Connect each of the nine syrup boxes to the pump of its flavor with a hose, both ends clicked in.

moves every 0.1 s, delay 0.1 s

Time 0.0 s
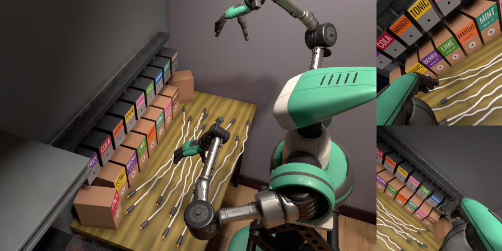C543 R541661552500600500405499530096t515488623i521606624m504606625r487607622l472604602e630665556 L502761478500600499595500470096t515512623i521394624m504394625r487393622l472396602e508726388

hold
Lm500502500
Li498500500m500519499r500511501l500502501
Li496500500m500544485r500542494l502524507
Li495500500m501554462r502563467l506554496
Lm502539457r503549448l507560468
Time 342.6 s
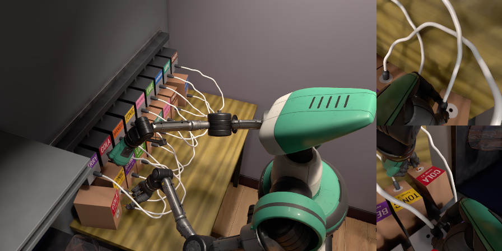C543 R429742470444556562470556423004t513534624i515560625m506545561r489544555l478543550e529727495 L439795446420543458492424436005t516467624i515441626m507455562r490457556l478458551e509755378

L500499500499500500500t501483494
hold
hold
hold
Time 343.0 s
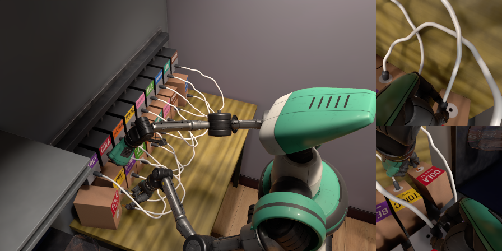C543 R429742470444556562470556423004t514533624i517559626m506545562r490543556l477542551e530727495 L439795446420543458492423436004t516467624i516441626m507455563r490457556l478458551e509755379

Lt501483494i503519493
R500498499 L500499500
Re498504501 L500498500e498506498
Re496508502 Lt500482494e495512498
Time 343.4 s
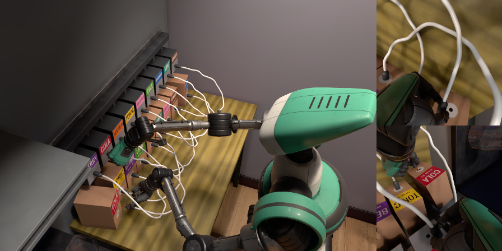C543 R429742470444555562470556423004t514533624i517559626m506545562r490543556l477542551e529727495 L439795446420543458492423436004t516467624i515441626m507455563r490457556l478458551e509755379

R501500500t505520493i503480492l501500500e494513503 L500500500500500500500e493517497
Re493512502 Le492517498
R500498500e493512502 Le492517498
R500499500e493511501 L500499500e492517499
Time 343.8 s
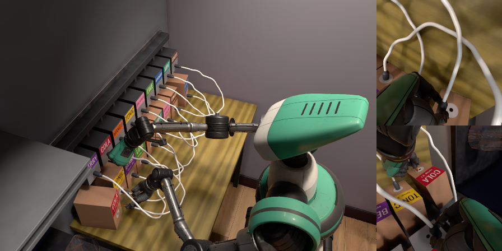C543 R429742470444556562470556423004t515534624i520559626m506545562r490543556l478542551e527731496 L439795447420543458492423436004t515467624i515441626m507455563r490457556l478458551e507761378

Re494510501 L500499500e493514499
R500500500 Le496510500
hold
R501499500t505519493i499479491
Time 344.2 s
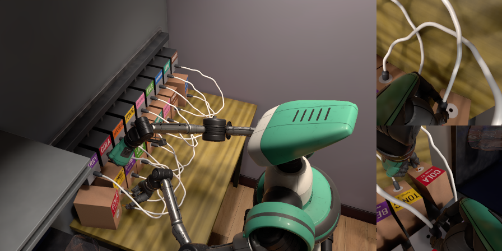C543 R429742470444556562470556423004t515534624i520559626m506545562r490543556l478542551e525735496 L439795447420543458492423436004t515467624i515441626m507455563r490457556l478458551e504767378

hold
R501500500i502480492
hold
hold
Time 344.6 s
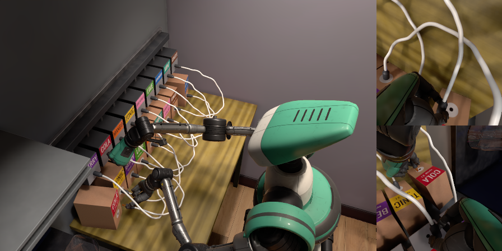C543 R429742470444556562470556423004t518533624i516559626m506545562r490543556l478542551e525735496 L439795447420543458492423436004t515467624i515441626m507455563r490457556l478458551e504767378

hold
hold
hold
R497507504499501496500 L498508493500500499500
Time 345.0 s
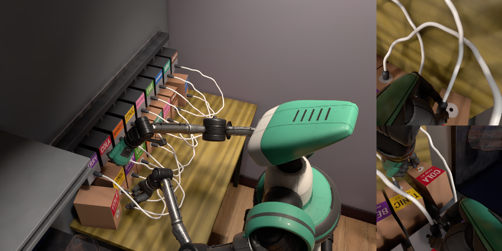C543 R429742470444556562470556423004t518533624i516559626m506545562r490543556l478542551e525735496 L439795447420543458492423436004t515467624i515441626m507455563r490457556l478458551e504767378

R494515508497502493500t501520493 L496515488500499498500
R494517509496502491500 L494518486
R495514507496502491500 L494514490500499498500
R496508505 L495509494
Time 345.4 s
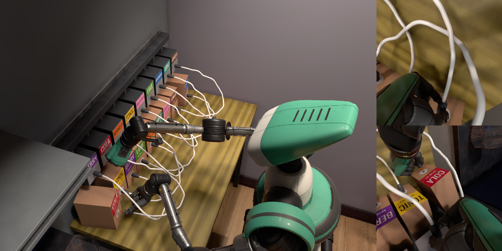C543 R427748473451563561474556421004t518533624i516559626m506545562r490543556l478542551e524734494 L437801443421545457491424436004t515467624i515441626m507455563r490457556l478458551e505768375

R496505503499501498500 L496504498
R496503502 L498502500
R496502501 L499500500
R496502500
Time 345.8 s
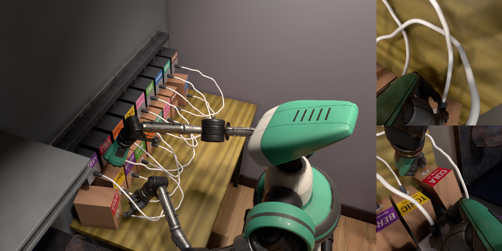C543 R426750474454565560475556421004t518533624i516559626m506545562r490543556l478542551e523732492 L436803442422545457491424436004t515467624i515441626m507455563r490457556l478458551e505768375

R496502500t500520493
R496500501500499500500
R496498503500497501500
R496498503500496501500t500524491i504476490
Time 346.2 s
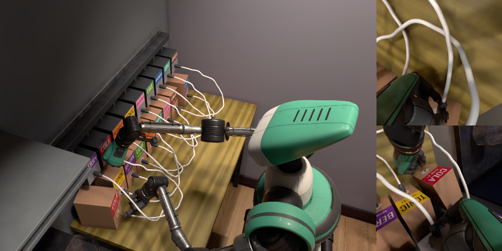C543 R424750474454565560475556421004t518533624i516559626m506545562r490543556l478542551e523731490 L436802442422545457491424436004t515467624i515441626m507455563r490457556l478458551e505768375

R497498503500496501500t500528488i505472487
Rt500532486i505469484
Rt501535483i504465481
Rt502538480i506462477
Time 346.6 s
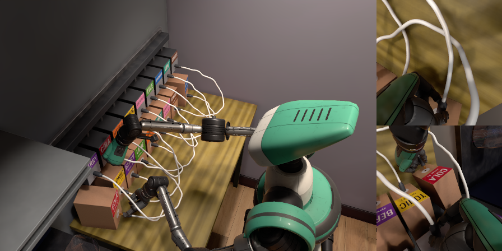C543 R424750475451565558478555420003t518534624i517559626m506545562r490543556l478542551e523731491 L436802441422545457491424436004t515467624i515441626m507455563r490457556l478458551e505768375

Rt502540478i507461476
hold
Rt502539479
hold
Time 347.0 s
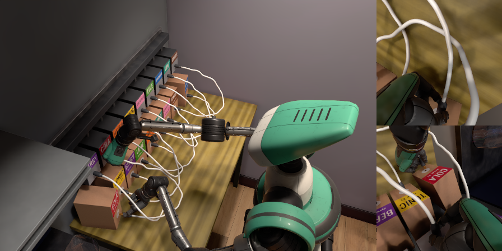C543 R424750475451565558478555420002t519535624i516560626m506545562r490543556l478542551e523731491 L436802441422545457491424436004t515467624i515441626m507455563r490457556l478458551e505768375

L499501501
Rt501537480
hold
hold
hold
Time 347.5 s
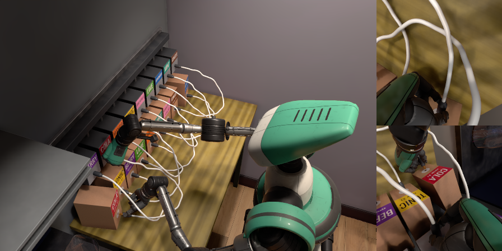C543 R423750475451565558478555420003t518535624i516560626m506545562r490543556l478542551e523731491 L436803442422545457491424436004t515467624i515441626m507455563r490457556l478458551e505768375

R498499500500499500500t501536481i508461477
R496498503499498501500t501538480i508460476 L500499499500502501500t499483494
R494498505498498502500 L499499499500504502500
R492498508494499503500 L498501500
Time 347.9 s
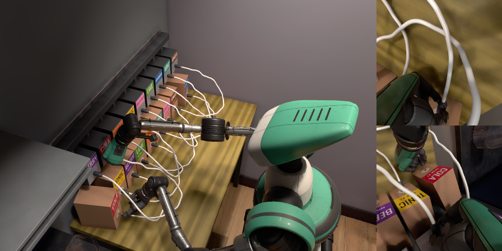C543 R423750475450565557479555419002t518535624i516560626m506545562r490543556l478542551e523731491 L436802442421545458490423436004t514467624i515441626m507455563r490457556l478458551e505768375

R490498509490499505500i509459475 L496502501
R488499510487500506500 L495503502t502483495
R487500511486500507500t502537479i508459475 L494504502
R489500511485501507500 L494502502500501499500
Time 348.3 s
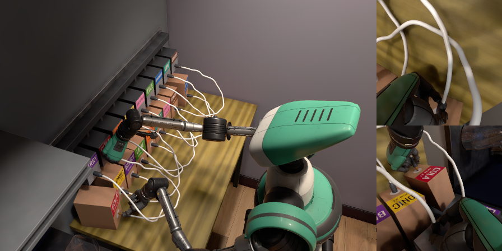C543 R421750476446570547478541412002t520537623i516561626m506545562r490543556l478542551e524733494 L435803442420544460490423436004t513467624i515441626m507455563r490457556l478458551e505768374

R489501511485501508500 L493500501500501498500
R490501510488501506500 L493499501499501497500
R491501508492501505500 L493499501499501497500
R495501504 Lt503480493i504521492
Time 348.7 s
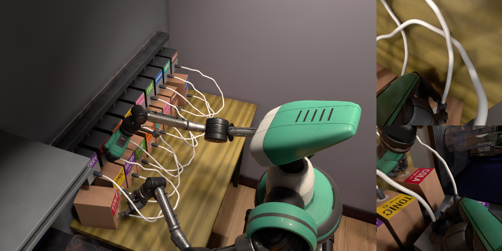C543 R421749477441574533476523406001t520538623i517563626m506545562r490543556l478542551e526739498 L433802442420545461487423437004t514467624i515441626m507455563r490457556l478458551e504767375

R498501500498501503500 L495501501500500499500t503478492i504524490
R499500499 Lt503475490i504526488
R498500500 Lt502472488i502529486
Lt502468485i502532483
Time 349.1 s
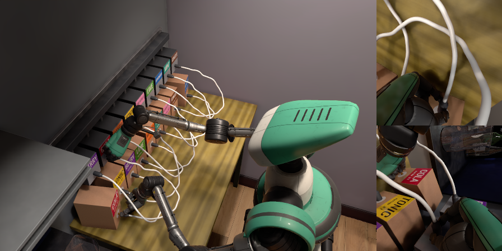C543 R422750477439573532475520405001t519538623i516563626m506545562r490543556l478542551e528742500 L432802442421547461486423437004t516467624i518441626m507455563r490457556l478458551e504767376

Lt504465483i506535481
hold
Lt504467484
Rt502534482i508459477 Lt503468485i506533483
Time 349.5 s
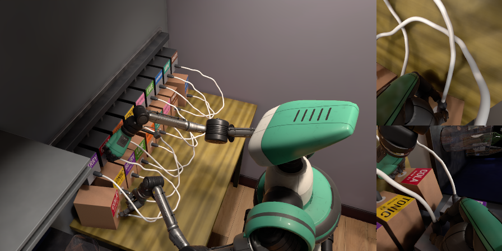C543 R421750477439573532475520405001t519538623i516562626m506545562r490543556l478542551e528742500 L432803442421547461486423437003t515466624i516441626m507455563r490457556l478458551e504767376

R498500500t501517493i503478492 L494499500498501500500t505461479i509539476
R499500499t500500499i501500500 L486499501496501499500t505459478i509541475
Rt500499500i500501500 L481499502494500500500
R499500499i499502500 L478499503493500501500i509542474
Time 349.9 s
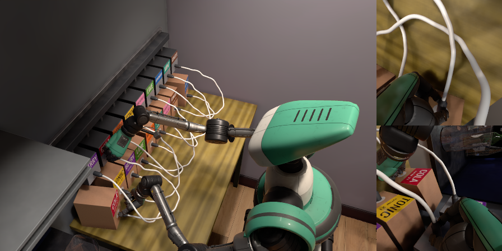C543 R422750476439573532474520405004t519535623i517563626m506545562r490543556l478542551e528742500 L430803442421546460485422440002t517465624i516440626m507455563r490457556l478458551e503766377

R500497499t500500499i499502500 L478500502493500501500
R500493498t500498500i500503500 L481500503494500501500t503462479i509544473
R500492498t498492500i500506499m500500502r500499502l500499501 L484499502495500501500
Rt496490501i499503499m500498507r500498506l501498505 L487499501
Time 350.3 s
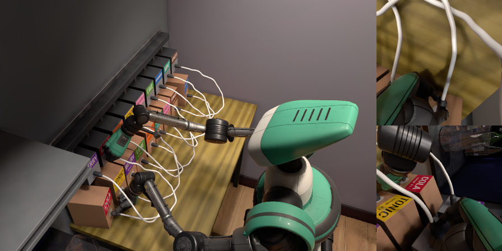C543 R421748476439573532474520405008t519533623i516567626m506545562r490543556l478542551e528741500 L423802444421542455486416447002t517464624i516440626m507455563r490457556l478458551e501761385

Rt496493501m500499508r500499504l501499504 L489499501497501501500
Rt496496501m500499508l501498504 L487499502495501502500
Rt497497501i500499500r501498504l501498503 L485499503493501502500
Rt497498500l501499503 L483498503493501502500t502461478
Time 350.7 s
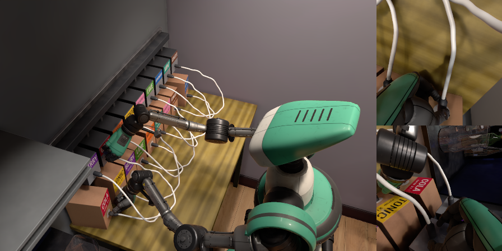C543 R422747475439572532474520405016t516525624i515569625m506544572r490541561l478539556e527741500 L420802443421538453486413452002t519464624i516440626m507455563r490457556l478458551e501758390

Rt497498500m500500502r500499503 L486499504492501502500
Rr500500502 L487499504492501503500
Rl500500501 L488498504494501503500e500487516
Rt498499501r500501501 L489498503496501503500t499463480i507542475e498489510
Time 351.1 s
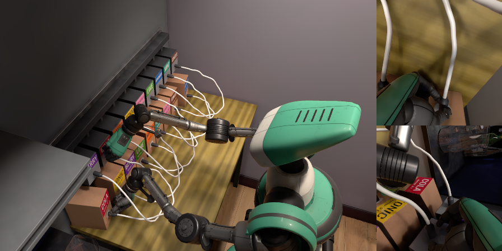C543 R422747475439572532474520405017t515524624i515569625m507543574r490539565l479539558e527741500 L419802443421532449487408462002t523464624i517440626m507455563r490457556l478458551e502754397

Rt498500501 L493499502t498481493i502522492e498494502
Rl500501501 L500500501499501502500t499500500i500501500e498502495
Rt498500500 L503500501t500501500i501499500
L503501501t500501500i501499500
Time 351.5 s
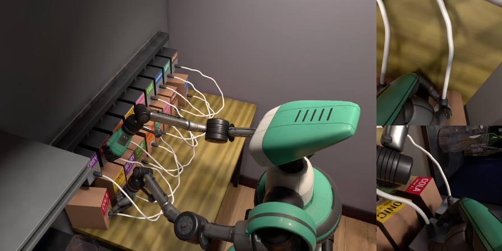C543 R422747475439573532474520406015t516525625i515569625m507543574r490540566l479539560e527741500 L420802444420530449487407465004t523466624i516438627m507455563r490457556l478458551e501753397

L504500504t500501499i501499499
Rt495498500 L505498507t499502499i500498499
Rt494497500 L503498508t496508500i500493499m500501505r500501502l500501501
Rt494497500 Lt494508501i499494500m500502507r500502506l500502505
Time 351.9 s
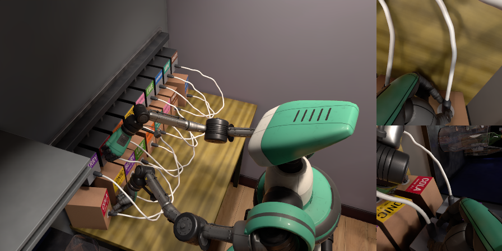C543 R422747476439573532474520406014t518527625i515569625m507543574r490540566l479539560e527741500 L421802446419529449488407465008t523469623i517436626m507455563r490457556l478458551e501754397

Rt493497500 Lt494505501m500502507r500501504l500501504
Lt496501500i499500500m500500506r500503504l500500504
Rt493497500 L500500500r500502504l501501504
Rt492497499
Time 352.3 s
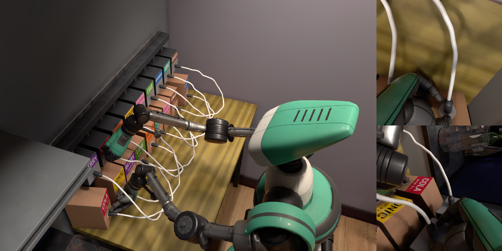C543 R422747475439573532474520406015t517526624i515569625m507543574r490540566l479539560e527741500 L421802446419529449488407465016t516475624i516431626m507457572r490460562l478460556e501753398

Lt499500500m499500502l501501503
Rt492496500 Lr500499502
Rt492496500 L501501499500499501500t499501501i499499500
Rt491496500 L505502496500498503500
L509503494500496504500
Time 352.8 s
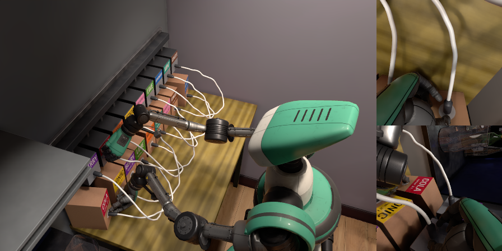C543 R422747475439573532474520405015t516526624i515569625m507543574r490540566l479539560e527741500 L422802446420529448489407465017t515476625i515431626m506457574r490460566l479461560e501754397

L510503493501496505500
Rt491497500 L509503494501496504500
L505502496
Rt490496500
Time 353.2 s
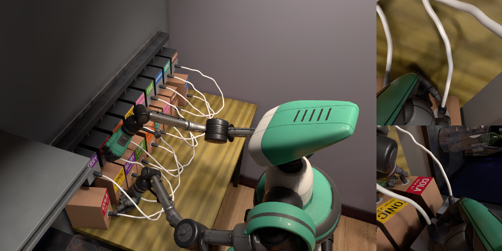C543 R422747475439573532474520405015t516525624i515569625m507543574r490540566l479539560e527741500 L426803443421524444497407464017t515476625i515431626m506457574r490460566l479461560e501757393

hold
Lt500494500i500505500
Lt500493500i500506500
Rt490496500 L499501500t500493500i500506500
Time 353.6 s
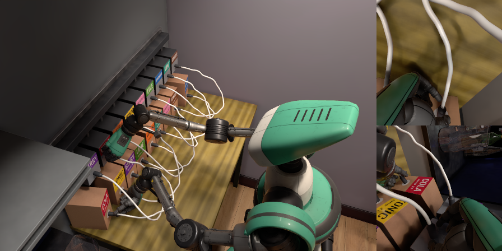C543 R422747475440573532474520405015t516525624i515569625m507543574r490540566l479539560e527741500 L426803443421524444497407464013t515473625i515433626m506457574r490460566l479461560e501758393

Lt500493500i501507500
Rt489496500 Lt500494500i501506500
Lt500493499i501507499
Lt500497499i501506500
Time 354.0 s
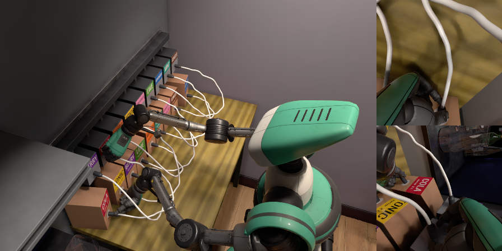C543 R422747475440573532474520405015t516526624i515569625m507543574r490540566l479539560e527741500 L426803443421524444497407464002t515465625i516441626m506457574r490460566l479461560e501758393

Rt489496500 Lt500489497i501510497m500500499l500500499
Lt502476490i504523490m500500497r500500497l500500498
Lt505464481i507533480l501500497
Lt505460478i508537477m501500497r500500497
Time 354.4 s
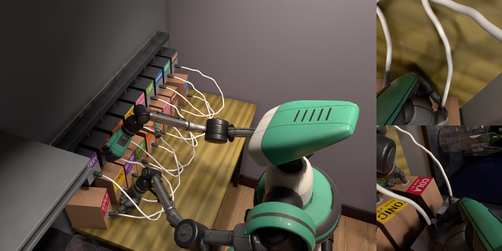C543 R422747475440573532474520406015t516525625i515569625m507543574r490540566l479539560e527741500 L426803443421524444497407464000t515463625i516443626m506456573r490460564l479461558e502758393

Lt505461479m501500497r500500497l501499497
Lm500500497r500500497
Rt488496500 Lm500500497r500500497l500500498
Lm500500497r500500497l500500498
hold
